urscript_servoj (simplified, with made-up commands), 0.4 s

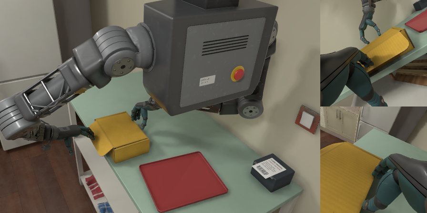R joints 0 19 -52 108 -11 -60 60, 377 23 90, 0 25 -97, 100 8 2, 64, tips 15 8 124, 21 87 125, 4 87 125, -13 88 122. L joints 22 57 -63 72 -36 55 59, 391 292 41, 5 -39 -92, -11 91 -39, 96, tips 15 8 124, 21 -102 125, 4 -106 124, -12 -102 122. Torso joints 664. Base. Camera -599 487 865, 73 -43 -53, -48 -87 5
right: servoj([0.0078, 0.3270, -0.9024, 1.8860, -0.1925, -1.0407, 1.0414])
right: rq_move(84)
right: set_thumb([0.015, 0.008, 0.124])
right: set_index([0.021, 0.087, 0.125])
right: set_middle([0.004, 0.087, 0.125])
right: set_ring([-0.013, 0.088, 0.122])
left: servoj([0.3823, 0.9957, -1.0947, 1.2545, -0.6317, 0.9604, 1.0238])
left: rq_move(0)
left: set_thumb([0.015, 0.008, 0.124])
left: set_index([0.021, -0.102, 0.125])
left: set_middle([0.004, -0.106, 0.124])
left: set_ring([-0.012, -0.102, 0.122])
set_torso([0.664])
set_base([0.000, 0.000, 0.0000])

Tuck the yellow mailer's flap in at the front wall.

right: servoj([0.0004, 0.3327, -0.9019, 1.8815, -0.1977, -1.0322, 1.0448])
right: set_thumb([0.015, 0.007, 0.124])
right: set_index([0.021, 0.086, 0.125])
left: servoj([0.3830, 0.8889, -1.1125, 1.1273, -0.6544, 0.9575, 0.9824])
left: rq_move(8)
left: set_index([0.021, -0.101, 0.126])
left: set_middle([0.004, -0.100, 0.126])
